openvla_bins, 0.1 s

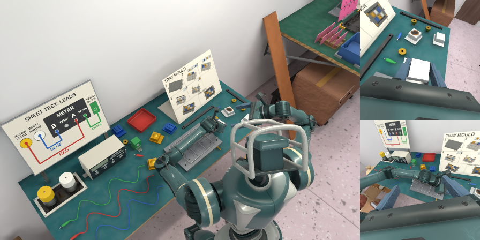R 260 -17 1314, -83 13 54, 30 -72 63, 110. L 232 18 1636, 45 -6 89, 79 49 -36, 47. Base. Camera 1362, 4 -64 -77

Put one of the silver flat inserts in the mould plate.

128 128 128 128 128 128 255 112 133 121 128 131 132 85 128 128 128
